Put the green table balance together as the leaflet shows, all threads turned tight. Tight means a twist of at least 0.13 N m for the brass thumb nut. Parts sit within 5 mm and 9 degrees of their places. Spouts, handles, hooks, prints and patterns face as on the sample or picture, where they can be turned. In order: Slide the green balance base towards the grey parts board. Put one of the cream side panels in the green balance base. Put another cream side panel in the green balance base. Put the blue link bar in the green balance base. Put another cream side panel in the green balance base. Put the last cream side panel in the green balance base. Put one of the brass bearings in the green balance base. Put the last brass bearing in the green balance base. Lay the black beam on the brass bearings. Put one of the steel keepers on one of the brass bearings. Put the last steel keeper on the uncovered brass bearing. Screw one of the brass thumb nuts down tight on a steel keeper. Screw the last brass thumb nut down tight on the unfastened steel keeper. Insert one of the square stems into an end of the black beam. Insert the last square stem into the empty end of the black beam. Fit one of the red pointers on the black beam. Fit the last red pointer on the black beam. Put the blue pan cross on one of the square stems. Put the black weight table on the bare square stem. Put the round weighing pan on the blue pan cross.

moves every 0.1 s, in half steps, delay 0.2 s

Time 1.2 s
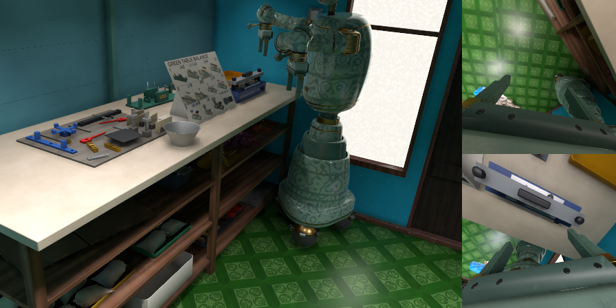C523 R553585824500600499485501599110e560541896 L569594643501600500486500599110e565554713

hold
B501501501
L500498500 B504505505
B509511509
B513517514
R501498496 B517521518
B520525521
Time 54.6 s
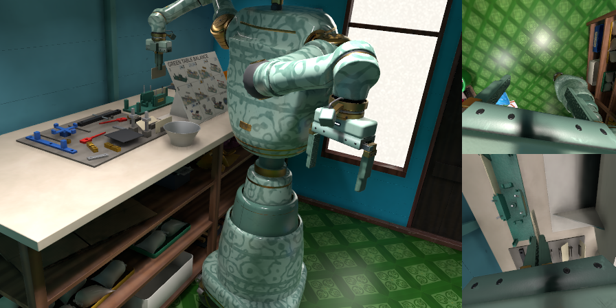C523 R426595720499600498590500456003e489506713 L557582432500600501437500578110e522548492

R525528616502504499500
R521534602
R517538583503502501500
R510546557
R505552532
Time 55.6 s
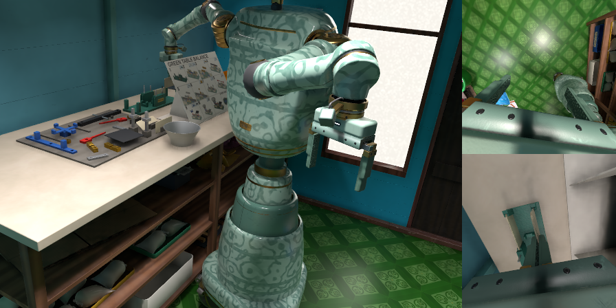C523 R434616759500600500588500452003e483527718 L557582432500600501437500578110e522548492

hold
hold
hold
R500500500
R500504500
R500506500
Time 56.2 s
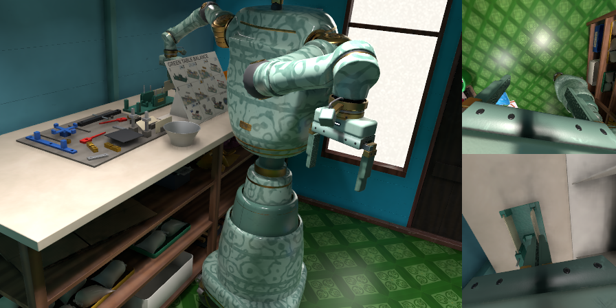C523 R433619758500600500588500452003e482528718 L557582432500600501437500578110e522548492

R501508502499500503500
R499510503
R501510502
R500510500
R500510500
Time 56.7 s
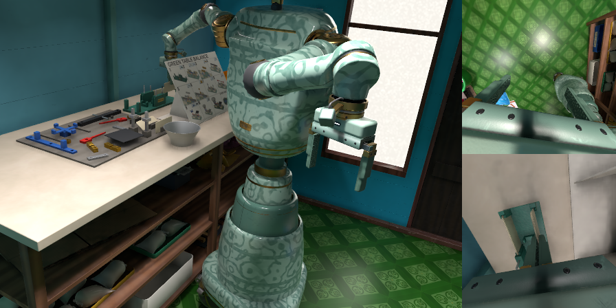C523 R433621759499600500588501452003e482530718 L557582432500600501437500578110e522548492

R500510500
R500510500
R500512500
R500512500
R500510500
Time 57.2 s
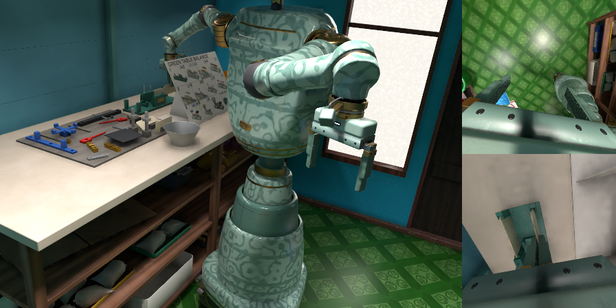C523 R433624759499600500588501452003e481532718 L557582432500600501437500578110e522548492

R500510500
R500510500
R500510500
R502512499498500501500
R500512500
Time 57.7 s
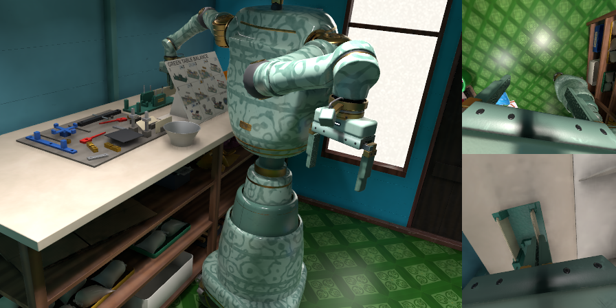C523 R433627759499600500588501452003e480534718 L557582432500600501437500578110e522548492

R500510500
R500510500
R502510499
R500510500
R500510500
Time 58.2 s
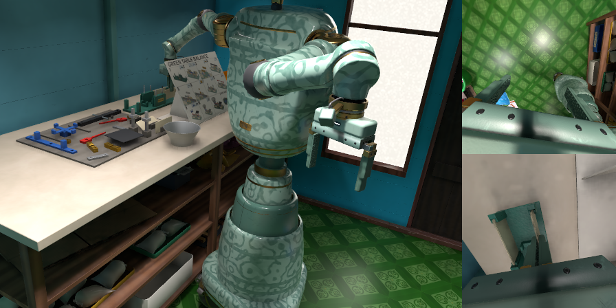C523 R433630759499600499588501452003e479537718 L557582432500600501437500578110e522548492

R500512500
R500510500
R500510500500500500510
R500506500
hold
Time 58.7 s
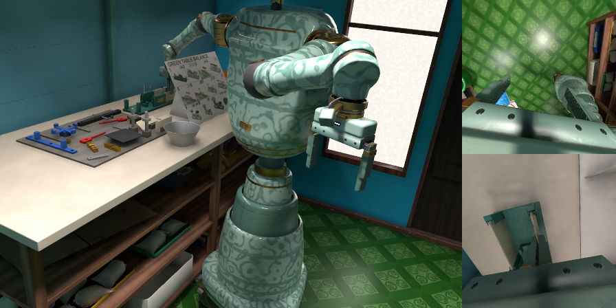C523 R433633759499600499588501452003e478539718 L557582432500600501437500578110e522548492

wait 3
R502492499
R502484499
R503474501e512486505
R500468500
R497458490
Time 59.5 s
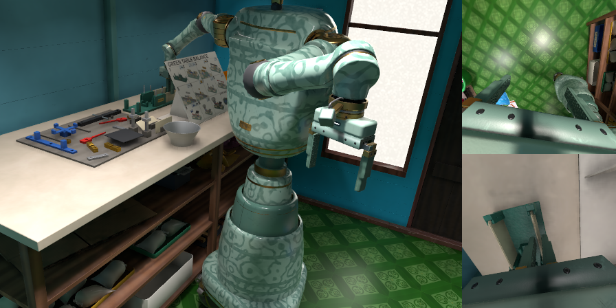C523 R433632759499600499588501452013e478538718 L557582432500600501437500578110e522548492

R491452477
R483448456498500501500
R473448435497500502500
R464458412495500503500
R457474396493500504519e504468495
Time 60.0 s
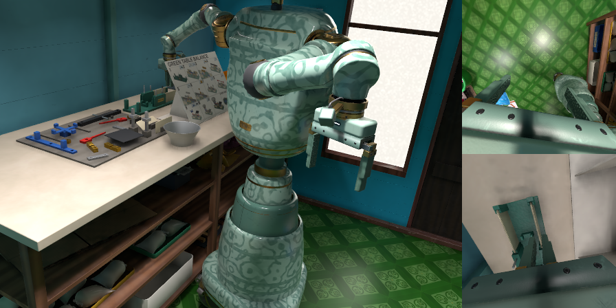C523 R431621754498600499588501452013e482529718 L557582432500600500437500578110e522548492

R452490384493500504500e492484495
R448502382493500504500e480494493
R450510381492500502500e470500492
R448512377492500502500e464506491
R449512379493500504500e459512490
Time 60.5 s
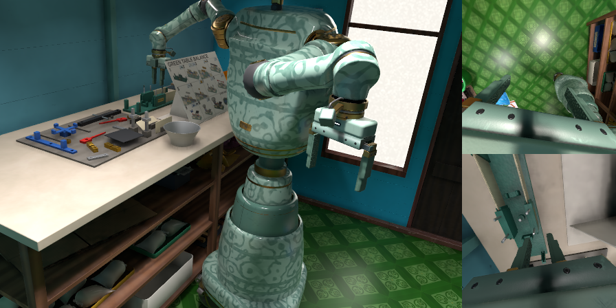C523 R420615727496600494588501452032e481521716 L557582432500600500437500578110e522548492

R450512381493500504500e458516488
R449510379493500504500e451520485
R450512381493500504500e448528482
R451512378493500504500e446534479
R451510378493500504500e444540475
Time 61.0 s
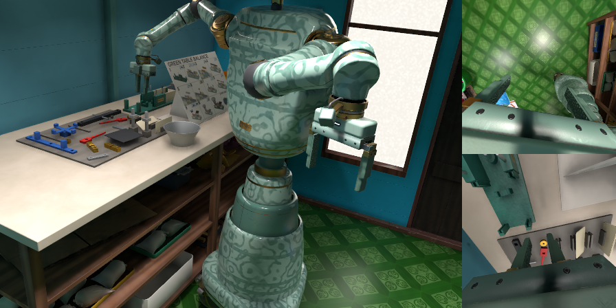C523 R407618696493599489588501452032e470524713 L557582432500600501437500578110e522548492

R451512378493500504500
R448510382493500504500
R450512381495500503500
R452510380495500503500
R452510380493500504500
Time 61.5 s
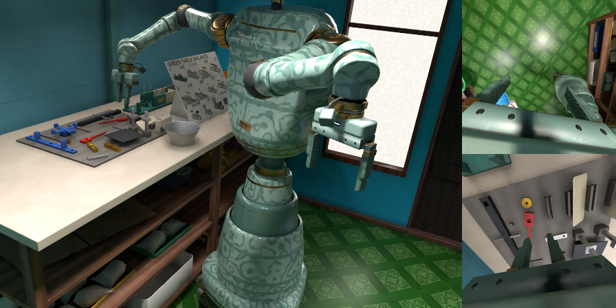C523 R394621664491598483588500452032e455535706 L557582432500600501437500578110e522548492

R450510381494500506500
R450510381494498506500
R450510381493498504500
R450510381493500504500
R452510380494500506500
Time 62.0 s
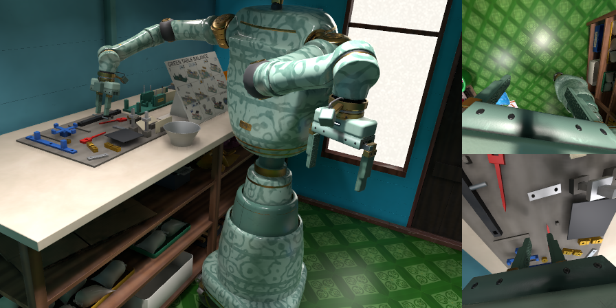C523 R381624632488597478588500453032e439548690 L557582432501600501437500578110e522548492

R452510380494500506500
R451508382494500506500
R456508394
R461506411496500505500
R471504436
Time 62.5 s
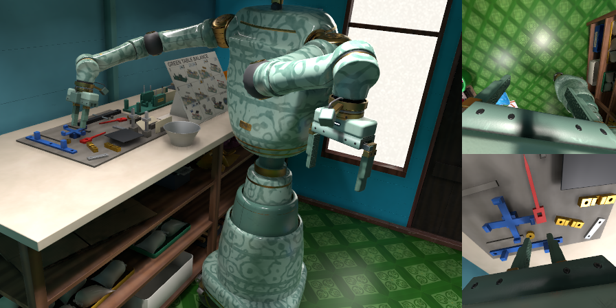C523 R368626600486595473588500453032e428558663 L557582432501600500437500578110e522548492

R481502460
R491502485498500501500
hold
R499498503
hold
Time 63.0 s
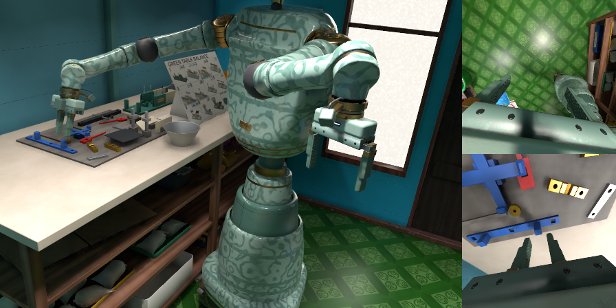C523 R362628585484594470588500453032e426561645 L557582432500600501437500578110e522548492

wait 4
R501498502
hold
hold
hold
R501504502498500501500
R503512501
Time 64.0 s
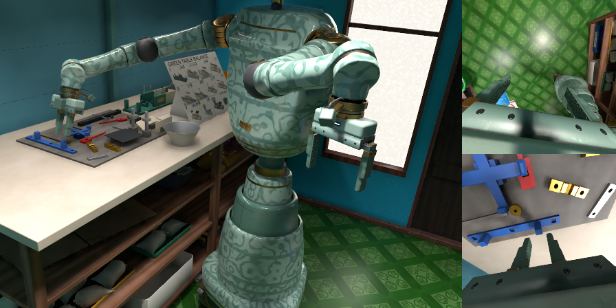C523 R362628585484594470588500453032e426561645 L557582432500600501437500578110e522548492

R504524502498498501500
R503530501497498499500
R501534502
R503532501
R503524501
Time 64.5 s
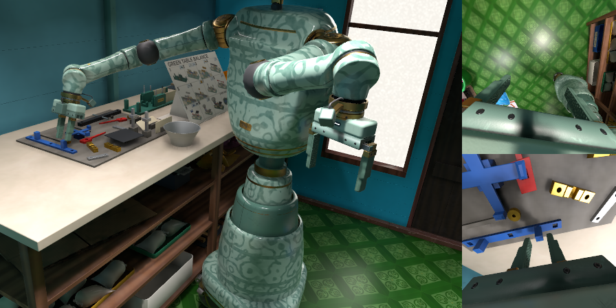C523 R362633585484594468589499453032e427563645 L557582432500600501437500578110e522548492

R500516500
hold
hold
R501498502
R501498502500500500468
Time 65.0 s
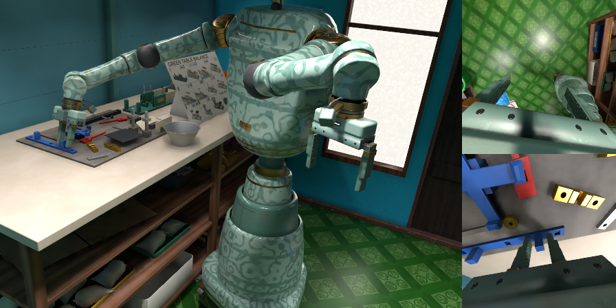C523 R362638585484594468588499453032e428566642 L557582432500600501437500578110e522548492

hold
hold
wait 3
R500490500
R501480502
R501458506499502503500
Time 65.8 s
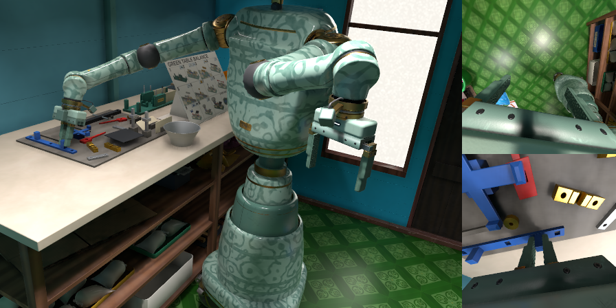C523 R362638585484594468588499453015e428566642 L557582432500600501437500578110e522548492

R505440516499506503500
R511426538499512503500
R517428560501518502500
R524444588501526502500
R530460605500534500500
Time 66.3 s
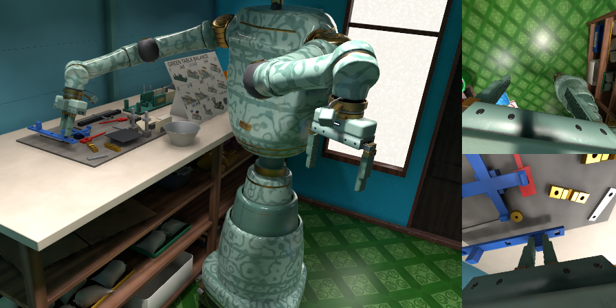C523 R363629588483593468587499451015e426561652 L556582432500600501437500578110e522548492

R535470621500538500500
R538478626500540500500
R539480628501540502500
R539480628501540502500
R539480628501540502500
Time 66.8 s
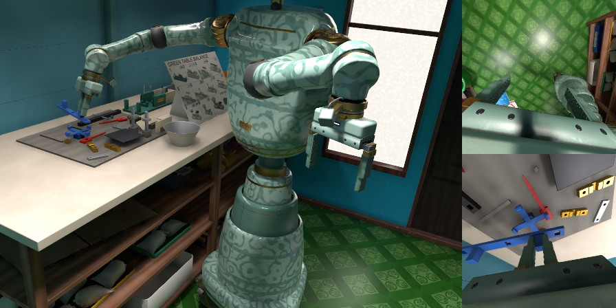C523 R371617616474593475567499426015e434552681 L556582432500600501437500578110e522548492

R539482628502540499500
R539480628503540501500
R539480628503540501500e566448556
R539480628503540501500e568450548
R539480628503540501500e569458542
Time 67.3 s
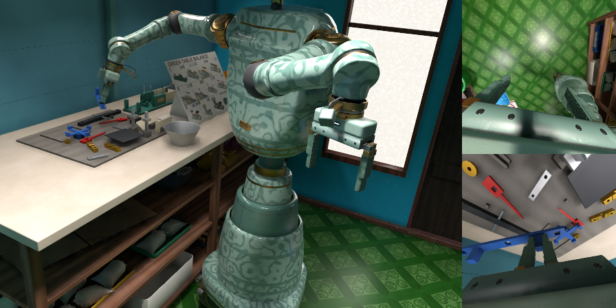C523 R381613649467594486536499407015e450538702 L557582432500600501437500578110e522548492

R543482631503540501500e570454535
R542482629503540501500e566460528
R543486631502540499500e563466523
R541486627503540501500e561474520
R542492626503540501500
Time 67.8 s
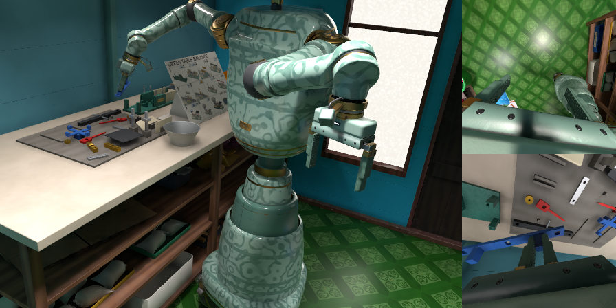C523 R391609682465594499500499400015e468526712 L557582433500600501437500578110e522548492

R542496626504540500500
R540502618503536498500
R536508607503534498500
R528520583503526501500
R521534555503518501500
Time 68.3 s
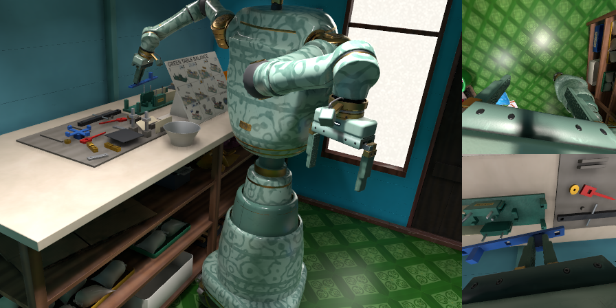C523 R401609714467594511465498406015e481521716 L557582432500600501437500578110e522548492

R512548528
R503556510e477530500
R501556502503500498500e476528498
R500548500e475524496
R502532499
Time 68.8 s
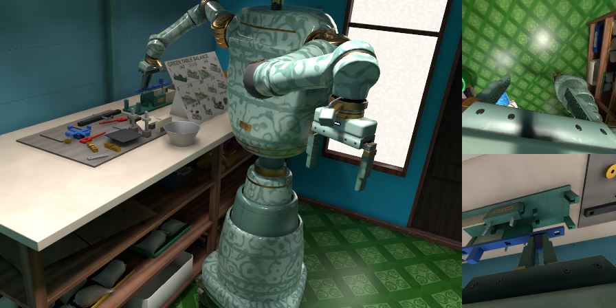C523 R406620727469594515452498412015e481525717 L557582432500600501437500578110e522548492

R502518499
R503506501
hold
hold
hold
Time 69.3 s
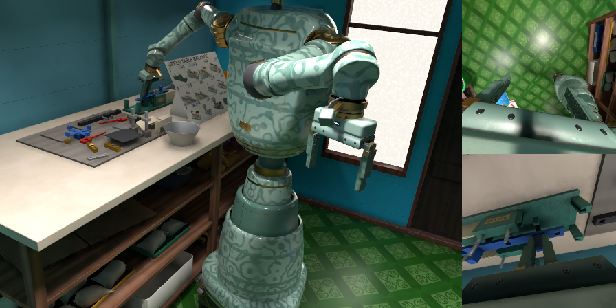C523 R406628727469594516452499412015e477529716 L557582432500600501437500578110e522548492

R502498499503500501500
R503502498
R504504500
R503506501
R503508501
R502508499
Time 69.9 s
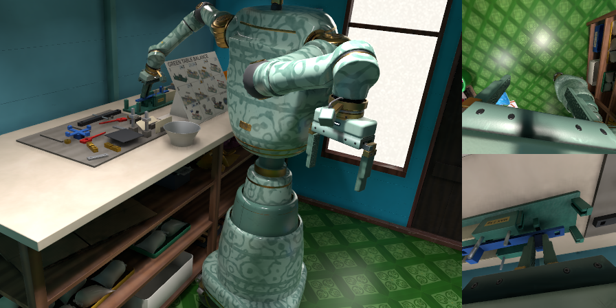C523 R406630727469594516452499412015e476529716 L557582432500600501437500578110e522548492

R502508499503498501500
R500508500
R501508502
R501508502500500500500
R501510502498500501510
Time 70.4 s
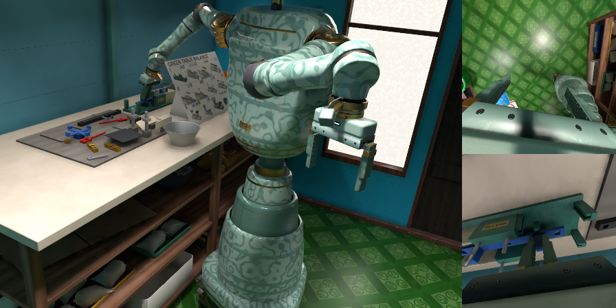C523 R406632727468593516452499412015e475530716 L557582432500600501437500578110e522548492

R501506502500500500509
hold
hold
hold
hold
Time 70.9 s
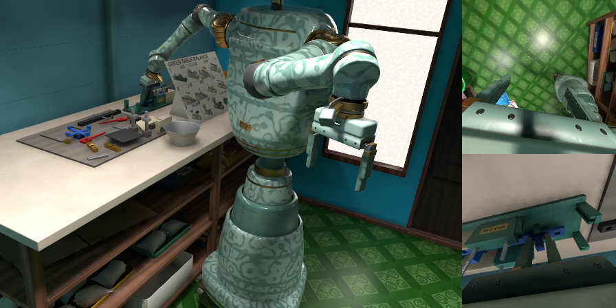C523 R406635727468594515452498412024e474532716 L557582432500600501437500578110e522548492

hold
R500492500
R500482500
R502468499
R502454499
R501444497500498500500
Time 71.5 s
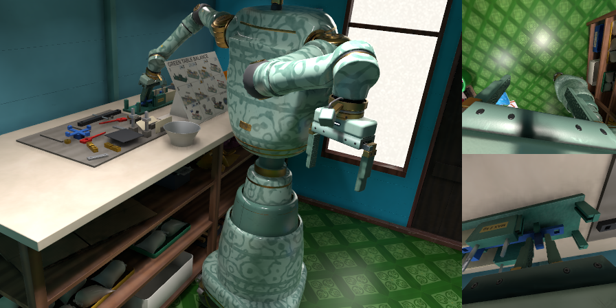C523 R406633727468594516452499412024e475531716 L557582432500600501437500578110e522548492

R499440491497494499500e532480507
R498452473493484500500e529486506
R499468452487470498500e521492504
R501490423483454494500e509508504
R502508401476440491500
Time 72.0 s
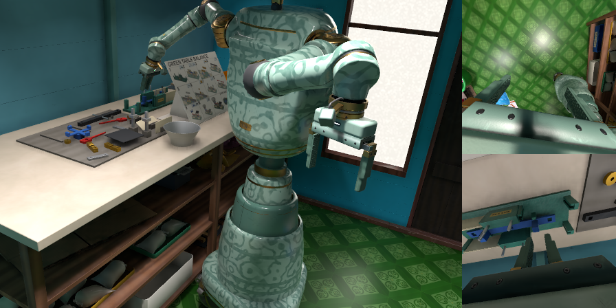C523 R406620724468594512457497410024e482525717 L557582432500600501437500578110e522548492

R504518389474430488500
R506520385474426483497
R506522380474424480500
R509522383478426478500
R511520386481426476500e419538469
